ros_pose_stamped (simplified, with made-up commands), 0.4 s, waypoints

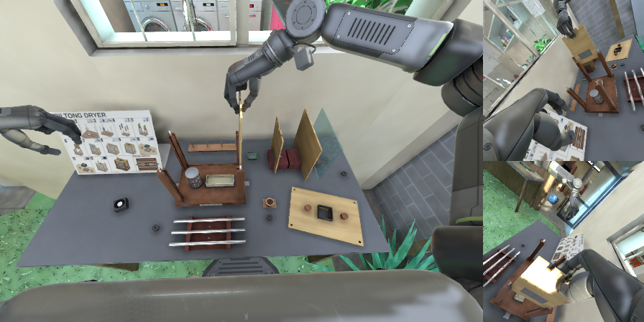R 454 -10 422, 1 12 -99, 0 99 12, 0, tips 16 38 124, 25 53 126, 7 54 125, -10 42 56, -22 41 51. L 378 449 373, 12 -17 -98, -56 80 -20, 40, tips 15 -19 124, 24 -74 126, 6 -74 125, -10 -40 66, -22 -39 60. Base. Head -2 54. Camera 66 0 713, 59 -2 -81, -3 -100 0
right_pose: {position: {x: 0.4536, y: -0.0097, z: 0.4224}, orientation: {x: 0.002, y: 0.998, z: 0.060, w: 0.005}}
right_gripper: {position: 0.0004}
right_thumb: {thumb_x: 0.0158, thumb_y: 0.0379, thumb_z: 0.1242}
right_index: {index_x: 0.0246, index_y: 0.0531, index_z: 0.1260}
right_middle: {middle_x: 0.0066, middle_y: 0.0536, middle_z: 0.1253}
right_ring: {ring_x: -0.0101, ring_y: 0.0425, ring_z: 0.0561}
right_little: {little_x: -0.0219, little_y: 0.0413, little_z: 0.0509}
left_pose: {position: {x: 0.3785, y: 0.4485, z: 0.3728}, orientation: {x: -0.300, y: 0.948, z: -0.098, w: 0.031}}
left_gripper: {position: 0.0396}
left_thumb: {thumb_x: 0.0153, thumb_y: -0.0194, thumb_z: 0.1244}
left_index: {index_x: 0.0239, index_y: -0.0742, index_z: 0.1259}
left_middle: {middle_x: 0.0062, middle_y: -0.0739, middle_z: 0.1252}
left_ring: {ring_x: -0.0100, ring_y: -0.0399, ring_z: 0.0662}
left_little: {little_x: -0.0216, little_y: -0.0393, little_z: 0.0597}
base: {forward: 0.0000, left: 0.0000, turn_left: 0.000}
head: {pan: -0.034, tilt: 0.941}

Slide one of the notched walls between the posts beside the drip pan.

right_pose: {position: {x: 0.4496, y: -0.0072, z: 0.2791}, orientation: {x: 0.002, y: 0.999, z: 0.050, w: 0.014}}
right_gripper: {position: 0.0000}
right_thumb: {thumb_x: 0.0174, thumb_y: 0.0480, thumb_z: 0.1212}
right_index: {index_x: 0.0232, index_y: 0.0483, index_z: 0.1244}
right_middle: {middle_x: 0.0062, middle_y: 0.0490, middle_z: 0.1229}
right_ring: {ring_x: -0.0106, ring_y: 0.0420, ring_z: 0.0567}
right_little: {little_x: -0.0211, little_y: 0.0405, little_z: 0.0516}
left_pose: {position: {x: 0.3785, y: 0.4486, z: 0.3728}, orientation: {x: -0.300, y: 0.948, z: -0.098, w: 0.031}}
left_thumb: {thumb_x: 0.0153, thumb_y: -0.0196, thumb_z: 0.1244}
left_index: {index_x: 0.0238, index_y: -0.0743, index_z: 0.1259}
left_middle: {middle_x: 0.0061, middle_y: -0.0736, middle_z: 0.1252}
left_ring: {ring_x: -0.0100, ring_y: -0.0398, ring_z: 0.0662}
left_little: {little_x: -0.0214, little_y: -0.0393, little_z: 0.0598}
base: {forward: -0.0002, left: 0.0002, turn_left: 0.000}
head: {pan: -0.035, tilt: 0.941}
